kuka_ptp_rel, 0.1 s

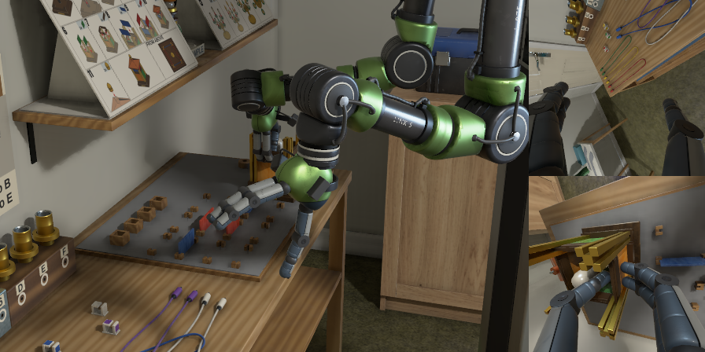R joints 2 1 85 -55 -106 -74, 407 -361 122, -12 -28 -95, 40 87 -30, 13, tips 0 -17 145, 12 14 147, -12 14 146. L joints 29 -7 121 1 -109 -5, 461 419 272, 65 29 -71, -65 -29 -71, 126, tips 0 75 145, 12 -74 147, -12 -74 147. Torso joints 749. Base. Camera 480 1457 790, -3 -93 -37, -100 3 0

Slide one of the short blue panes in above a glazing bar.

R: GRIP(18.9)
